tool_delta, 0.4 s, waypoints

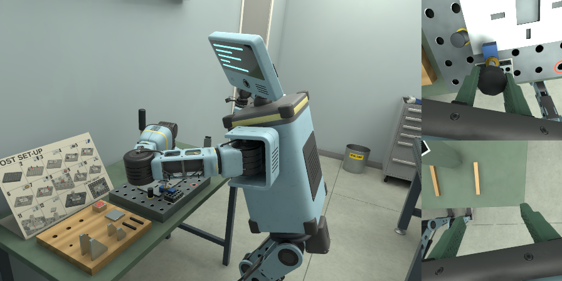R 176 512 1613, -13 99 4, 31 0 95, 81. L -153 607 1145, 0 100 0, 78 0 62, 34. Base. Camera 719, 2 35 94, 100 -6 0

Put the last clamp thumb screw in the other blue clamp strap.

L499501510500500500490 B500500500
